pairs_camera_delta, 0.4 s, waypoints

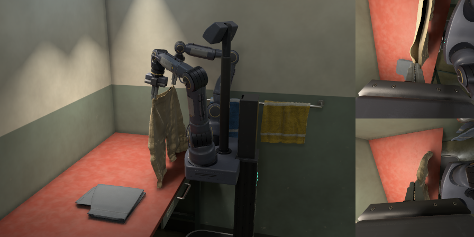R -25 -223 2165, -17 91 37, 94 26 -21, 2. L -127 -112 1840, -17 92 37, 94 26 -21, 2. Base. Camera 1768, -2 -95 -32

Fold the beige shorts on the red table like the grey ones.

R: position x=+36 y=-55 z=-30 rotation rx=+0.8 ry=-0.9 rz=+2.9 grip=-1 | L: position x=+37 y=-55 z=-30 rotation rx=+0.9 ry=-1.0 rz=+2.9 grip=-1
